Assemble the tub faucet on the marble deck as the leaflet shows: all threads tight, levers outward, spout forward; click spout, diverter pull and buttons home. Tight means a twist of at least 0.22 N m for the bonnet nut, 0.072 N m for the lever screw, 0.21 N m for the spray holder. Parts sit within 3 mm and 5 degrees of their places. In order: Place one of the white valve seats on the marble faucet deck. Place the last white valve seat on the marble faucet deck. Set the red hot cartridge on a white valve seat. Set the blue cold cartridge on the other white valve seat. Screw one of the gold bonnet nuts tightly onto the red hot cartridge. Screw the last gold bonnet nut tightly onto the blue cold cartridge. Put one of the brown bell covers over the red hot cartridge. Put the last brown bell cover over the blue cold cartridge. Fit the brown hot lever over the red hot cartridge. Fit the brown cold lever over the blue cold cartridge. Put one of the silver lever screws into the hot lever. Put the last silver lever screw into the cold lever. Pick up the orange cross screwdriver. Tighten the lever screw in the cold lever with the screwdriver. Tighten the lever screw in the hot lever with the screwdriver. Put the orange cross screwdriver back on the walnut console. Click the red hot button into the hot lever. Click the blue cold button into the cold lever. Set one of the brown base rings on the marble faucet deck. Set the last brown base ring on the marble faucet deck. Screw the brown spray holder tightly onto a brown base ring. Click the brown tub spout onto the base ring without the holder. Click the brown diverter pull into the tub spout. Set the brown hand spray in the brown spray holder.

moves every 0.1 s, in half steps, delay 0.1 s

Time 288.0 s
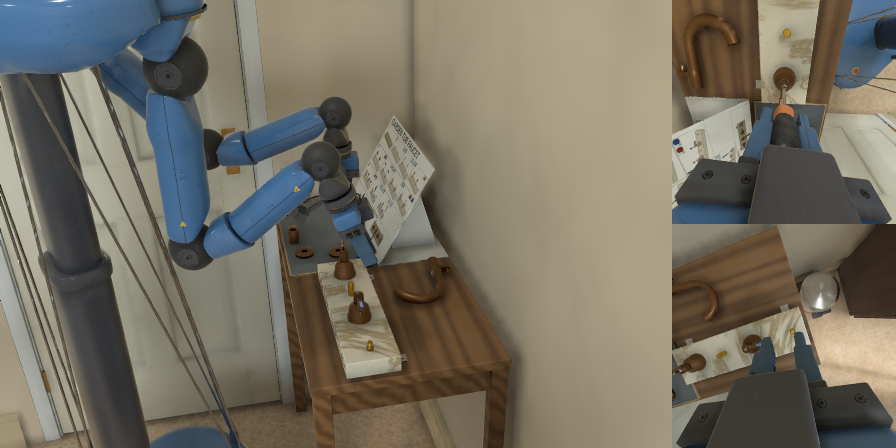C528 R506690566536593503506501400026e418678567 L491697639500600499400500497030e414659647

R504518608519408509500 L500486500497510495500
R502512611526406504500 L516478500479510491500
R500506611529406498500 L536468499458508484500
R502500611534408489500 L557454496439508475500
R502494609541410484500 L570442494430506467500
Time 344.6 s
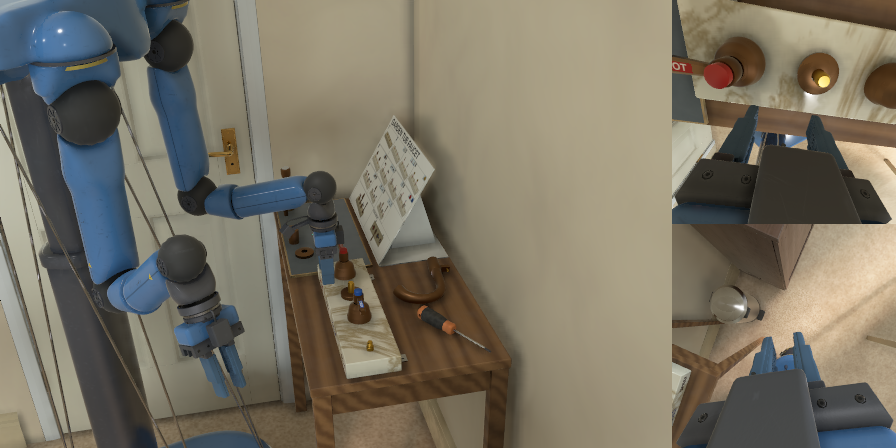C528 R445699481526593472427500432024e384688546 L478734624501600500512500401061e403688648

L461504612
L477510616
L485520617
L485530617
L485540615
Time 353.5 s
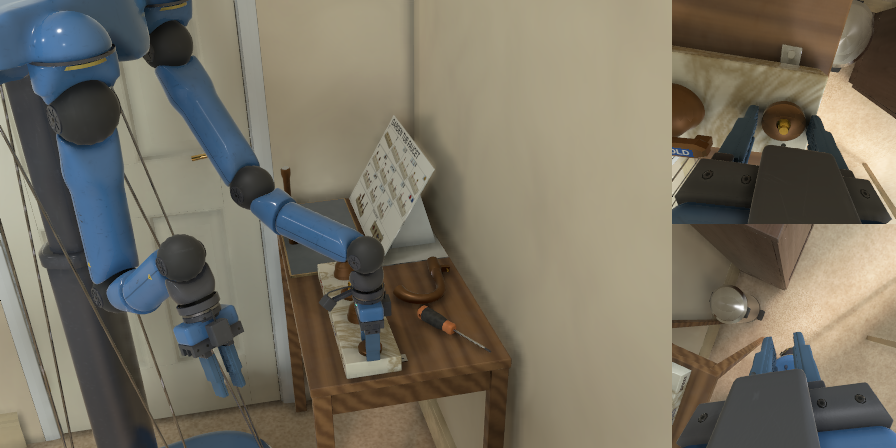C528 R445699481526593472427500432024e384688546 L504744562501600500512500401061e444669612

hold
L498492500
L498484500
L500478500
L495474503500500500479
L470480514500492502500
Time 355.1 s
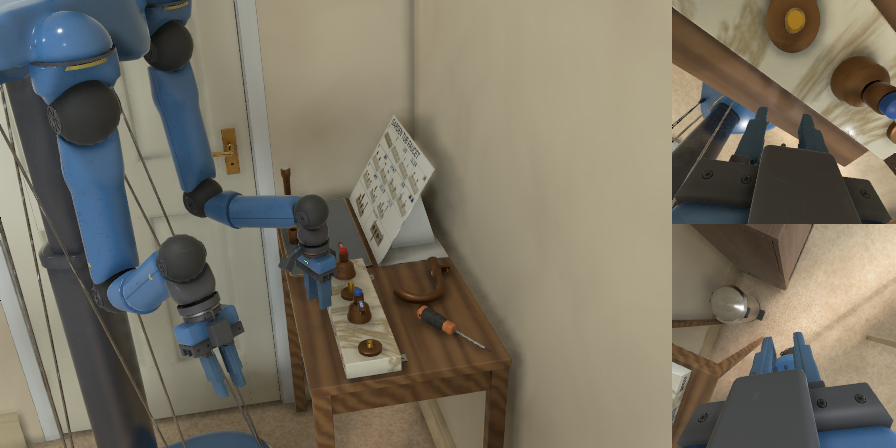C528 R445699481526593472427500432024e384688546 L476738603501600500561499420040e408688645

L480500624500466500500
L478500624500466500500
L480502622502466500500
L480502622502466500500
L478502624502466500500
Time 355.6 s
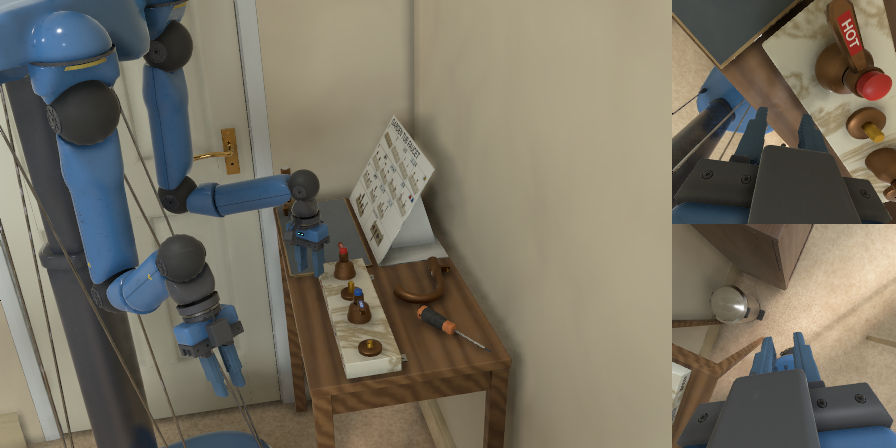C528 R444699481526593472427500432024e384688546 L470738636500600499583499444040e392688650

L474502623502466500500
L474504623502464500500
L472504621502464500500
L470504623502466500500
L470506621502468502500
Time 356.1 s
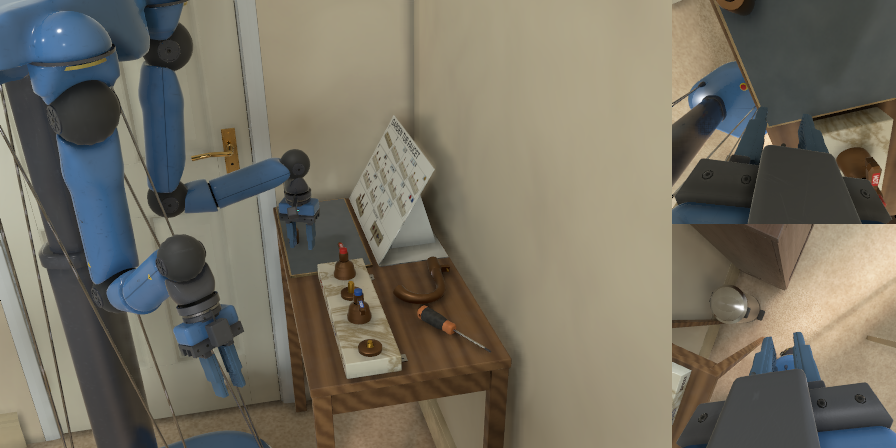C528 R444699481526593472427500432024e384688546 L464738670501600499597499474040e388687644

L471506617502468502500
L475504597502472500500
L482502570504480501500
L490502539504490501500
hold
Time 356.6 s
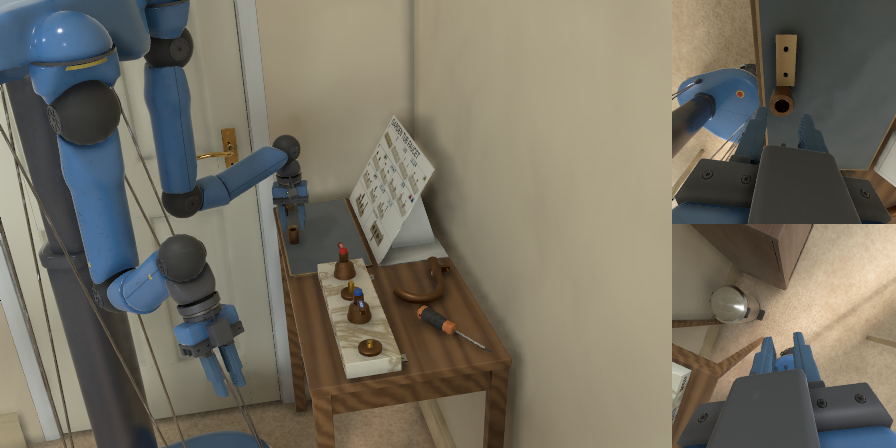C528 R445699481526593472427500432024e384688546 L457739697500600500600500500040e397688645

hold
hold
hold
L498518500
L498534500
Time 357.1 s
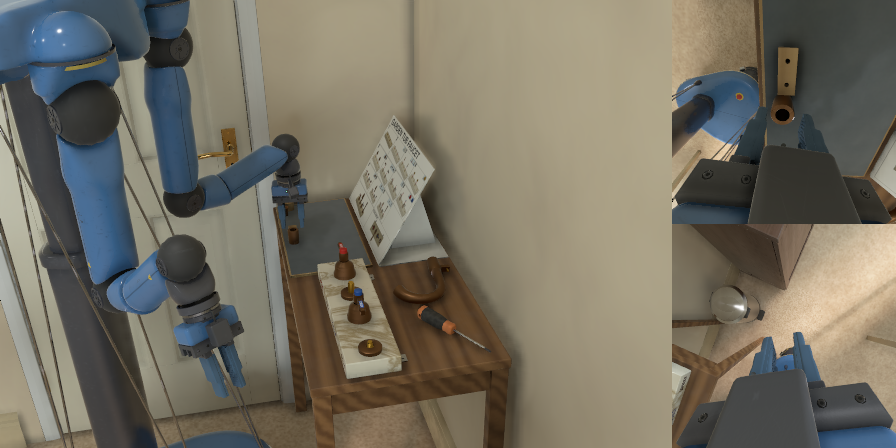C528 R445699481526593472427500432024e384688546 L457740699500600501600500501040e397688645

L500538500
L500532500
L500520500
L500510500
hold
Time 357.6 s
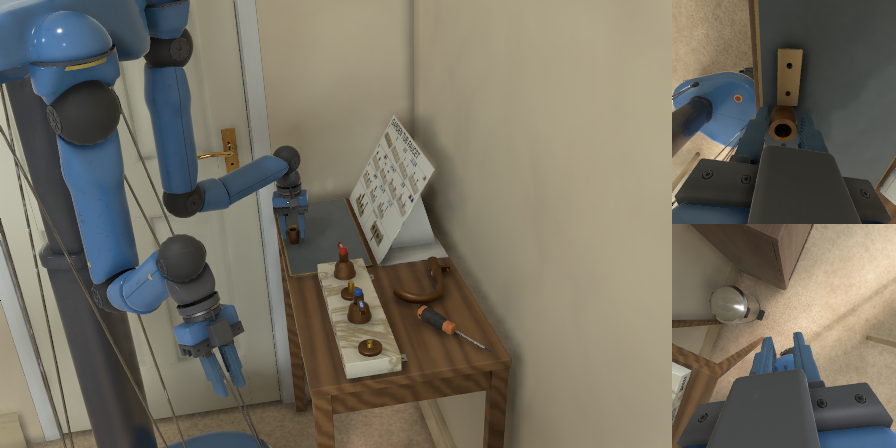C528 R445699481526593472427500432024e384688546 L456748699500600501600500501040e397688645

hold
L500498500500500500482
hold
hold
hold
hold
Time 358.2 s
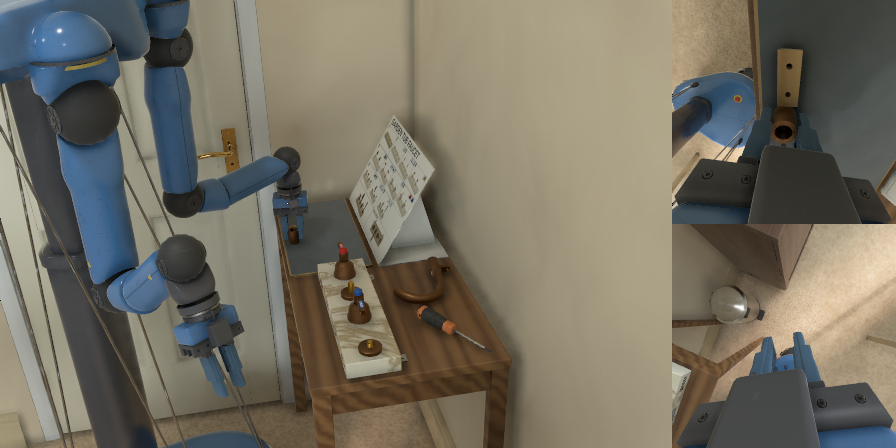C528 R445699481526593472427500432024e384688546 L457749699500600501600500501030e397688645

hold
hold
L500500500500500500490
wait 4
L506484475498496500500
L514468445498492500500
L522462418498490498500
L525464397496488497500
L527466389496486497500
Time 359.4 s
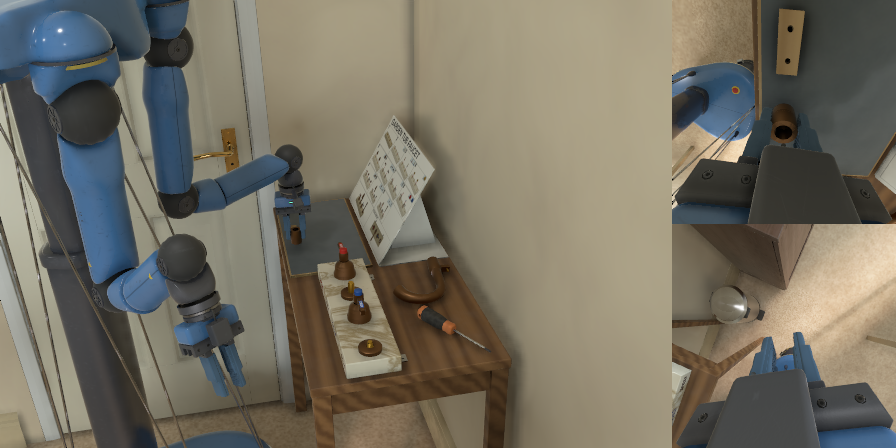C528 R445699481526593472427500432024e384688546 L459743688501600500600499506030e393688643

L527468389496486499500
L527472387494486499500
L527476385494486497500
L527480385496486497500
L525484384496486499500
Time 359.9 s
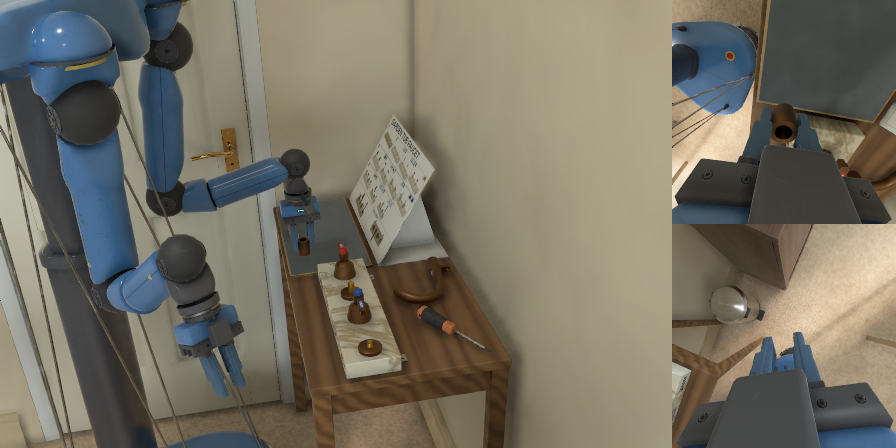C528 R445699481526593472427500432024e384688546 L466735657502600498598498519030e387687646

L523490382494486499500
L521494382494486497500
L522496380494486497500
L520500380494486499500
L521500382494486499500
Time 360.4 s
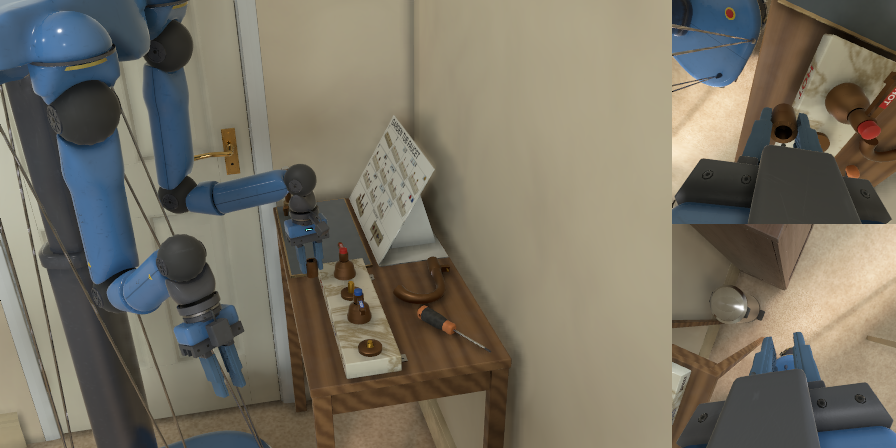C528 R445699481526593472427500432024e384688546 L472733624505600495595497532030e395688651

L522498380496486499500
L524498380496486499500
L528500381494484499500
L539498386494484499500
L554498395494486499500
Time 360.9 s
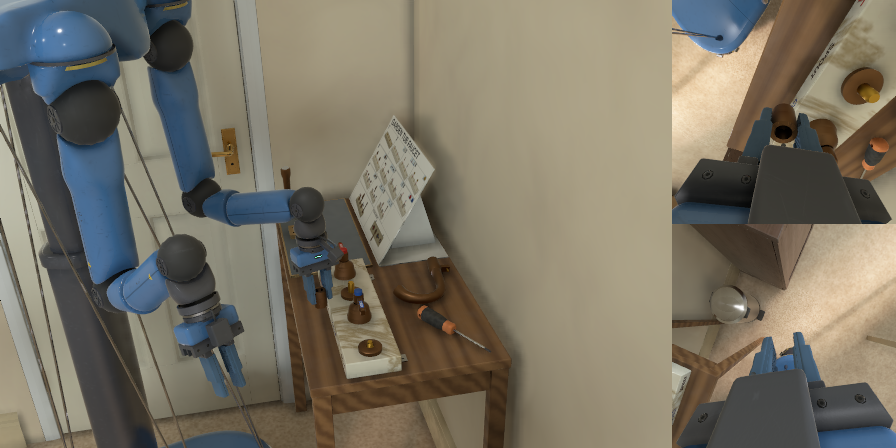C528 R445699481526593472427500432024e384688546 L478733592506600493589498545030e410687642

L572498408494486499500
L582498423496486499500
L575496444496488499500
L560496464496490497500
L535498485
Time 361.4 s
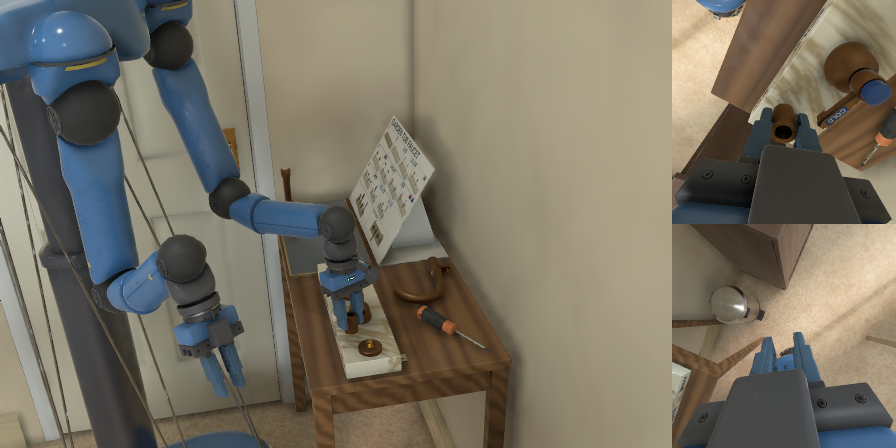C528 R445699481526593472427500432024e384688546 L496733568507599490583500556030e430680625

hold
hold
L500496500
hold
hold
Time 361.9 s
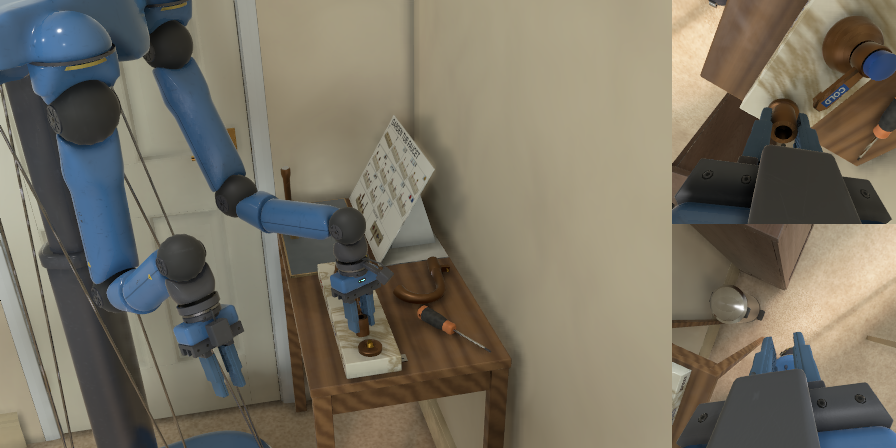C528 R444699481526593472427500432024e384688546 L500733567508599489581500558030e433678623

L502500498
hold
hold
hold
L510504487
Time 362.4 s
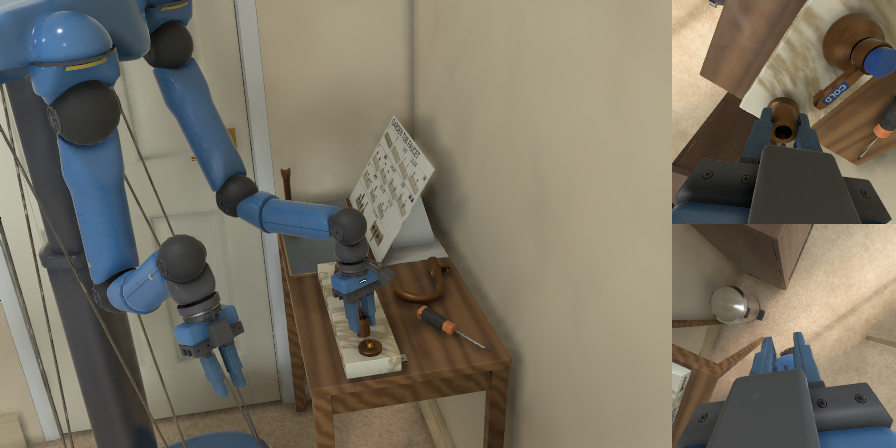C528 R445699481526593472427500432024e384688546 L500733566508599489581500558030e433678623

L518508476
L513508482
L505506493
L500502498
L500498500
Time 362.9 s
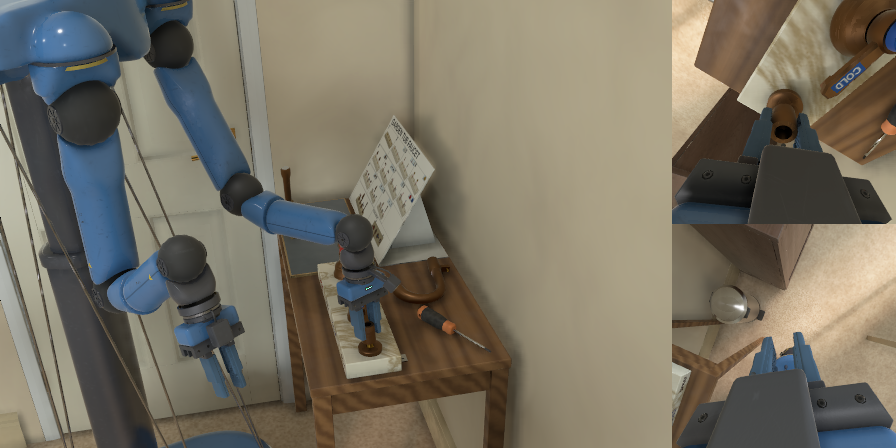C528 R445699481526593472427500432024e384688546 L503735563508599489581500558030e436676620

L502498498
hold
L503498496502500502500
L503498496504500503500
L500498498507500505500
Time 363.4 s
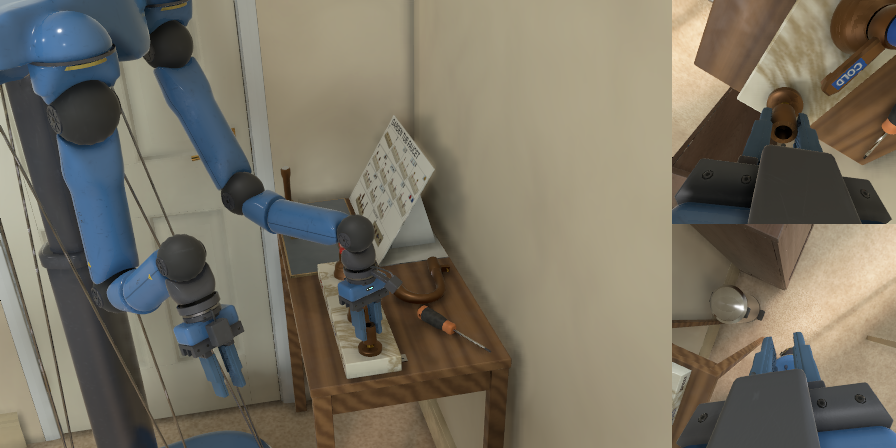C528 R445699481526593472427500432024e384688546 L504735562507599490581500558030e437675619

L498500500509500507500
L500498500511500508500
L500500502511500508500
L500500502507500505500
L500500500504500503500
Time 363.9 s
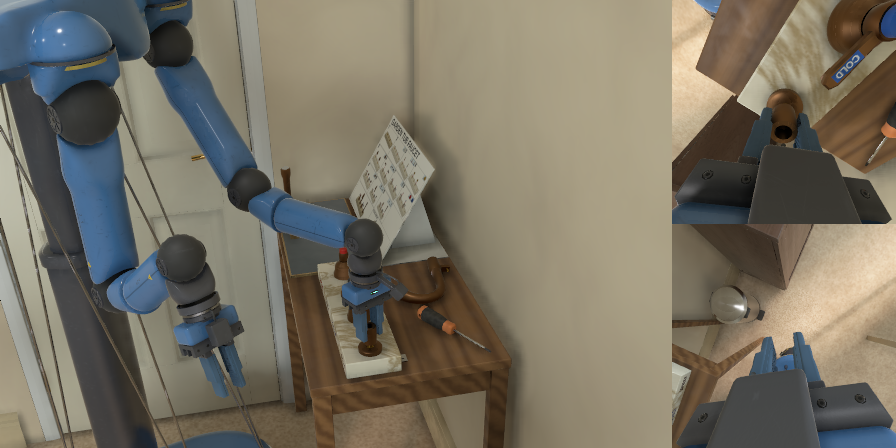C528 R445699481526593472427500432024e384688546 L504735562501600499581500558030e442671614

hold
hold
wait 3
L498500502
hold
hold
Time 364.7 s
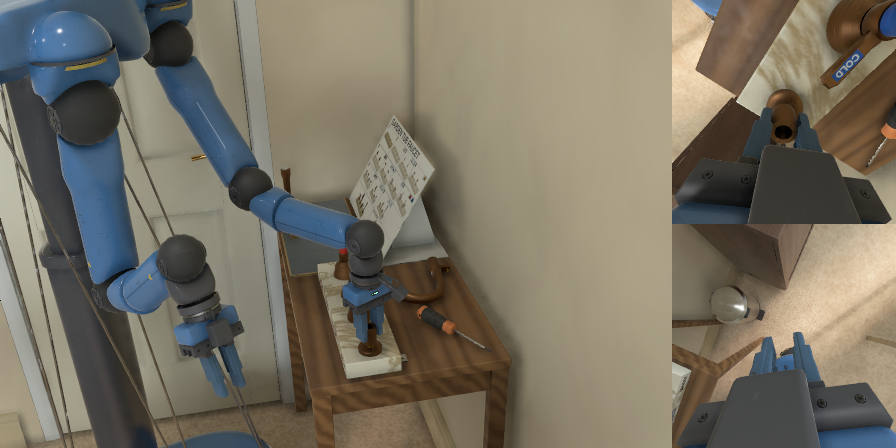C528 R445699481526593472427500432024e384688546 L504735562500600500581500558030e443670613

hold
L500504500
L500508500
hold
hold
hold
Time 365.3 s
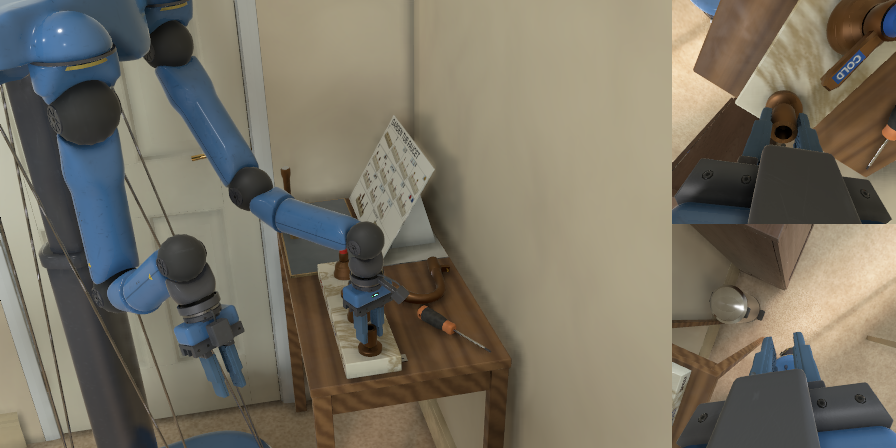C528 R445699481526593472427500432024e384688546 L504736562500600500581500558030e443670613

L498500500502550500500
L498500500502600500500
L498500500502616500500
L498500500502616500500
L498500500502616500500
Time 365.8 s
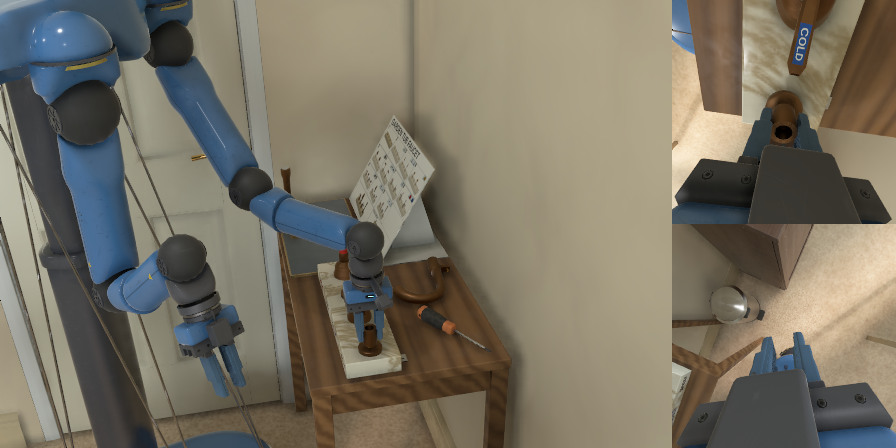C528 R445699481526593472427500432024e384688546 L504736562500600500600500503030e443670613

L498500500502618500500
L498500500502618500500
L498500500500616500500
L498500500500616500500
L498500500500618500500
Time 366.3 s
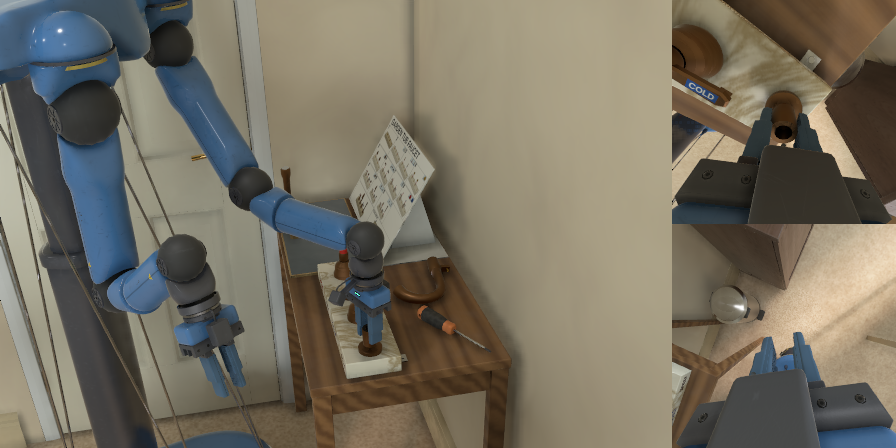C528 R445699481526593472427500432024e384688546 L504736562500600500546500411030e443670614

L498500500500616500500
L498500500500616500500
L498500500500616500500
L498500500500618500500
L498500500500618500500
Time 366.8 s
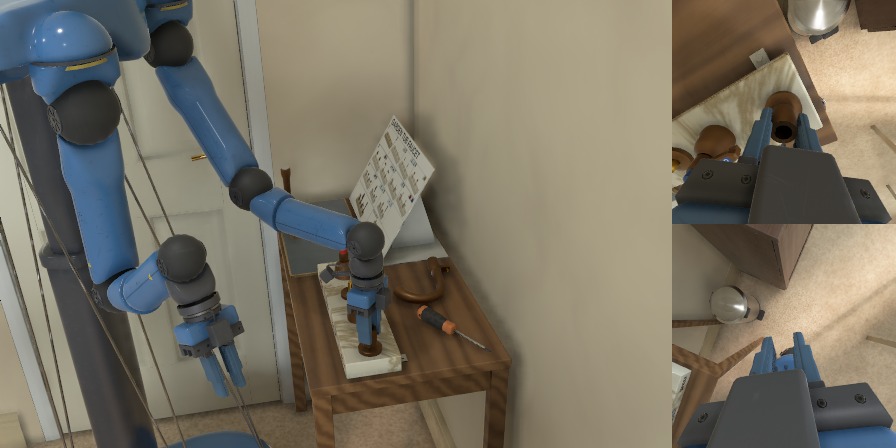C528 R445699481526593472427500432024e384688546 L504736562500600500441500419030e443670613

L498500500500616500500
L498500500500616500500
L498500500500616500500
L498500500500616500500
L498500500500618500500
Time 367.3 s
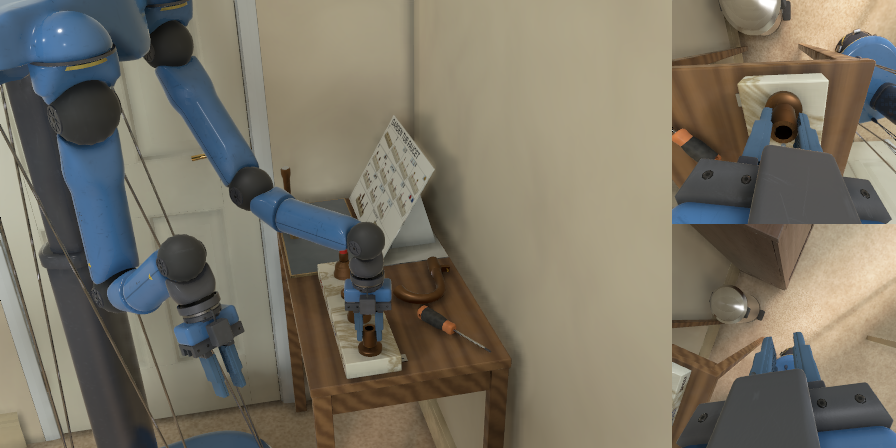C528 R445699481526593472427500432024e384688546 L504737562500600500402500518030e443670613

L496500499500618500500
L496500499500616500500
L496500499500616502500
L496500499500618502500
L496500499500618500500
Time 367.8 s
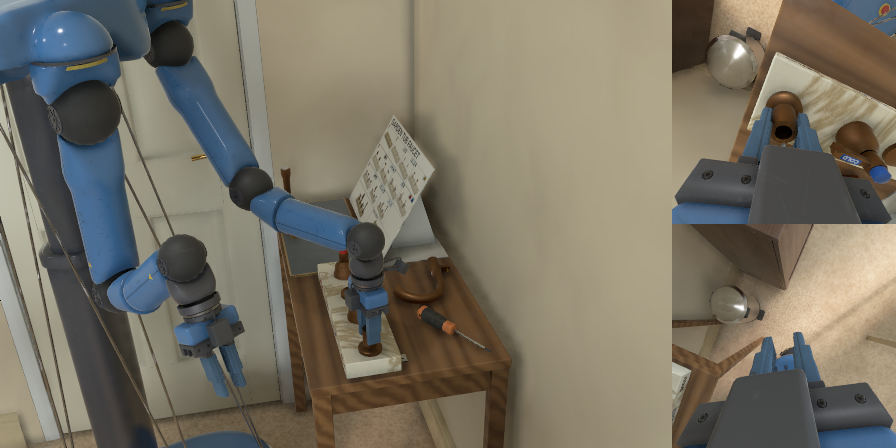C528 R445699481526593472427500432024e384688546 L504737562500600500472500596030e443670613

L498500500500608502500
L498500500500568502500
hold
hold
L496498499500500500500
